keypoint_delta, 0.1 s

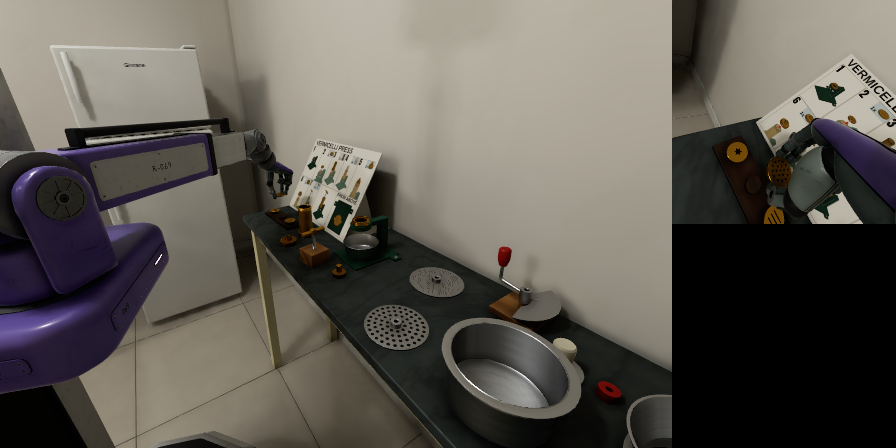R -217 340 1071, 0 100 0, 52 0 86, 34, tips 15 22 122, 24 70 123, 6 71 122, -8 28 64, -17 31 56. Base. Camera 447, -1 40 92, 100 3 0

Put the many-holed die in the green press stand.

R500478500507500512492500487t501510498i499494499m500496499r500500499l501500501
